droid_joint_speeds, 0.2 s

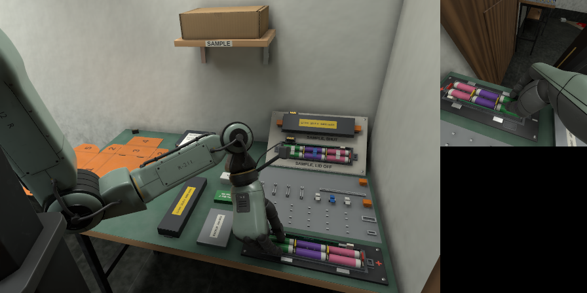R joints 72 2 101 -32 -103 137, 92 -454 42, 3 -49 -87, -88 40 -26, 5, tips 21 38 149, 21 70 151, 8 53 78, -13 51 70. Torso joints 711. Base. Camera -344 -315 578, 86 -4 -51, -9 -99 -6

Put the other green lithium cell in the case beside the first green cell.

[0.00, 0.00, 0.00, 0.00, 0.00, 0.00, 0.93, -0.002, -0.010, 0.001, -0.003, 0.016, 0.001, 0.000, 0.000, 0.007, 0.000, -0.002, 0.010, 0.000, 0.000, 0.000, 0.00]
